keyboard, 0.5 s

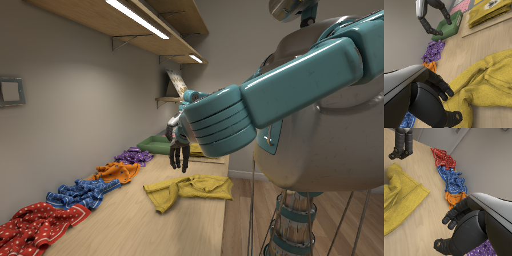R -69 263 906, 9 99 4, -89 10 -45, 31, tips 15 24 125, 21 70 126, 4 70 125. L -39 297 656, 2 100 -4, 55 -5 -83, 32, tips 15 -23 124, 21 -69 126, 4 -71 125. Base. Camera 1220, 0 22 98, 100 -1 0

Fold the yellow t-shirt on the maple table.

R> a25 s38 k1 q7 j1 L> a17 r12 s24 q18 thumb 0 1 -1 index 0 -1 0
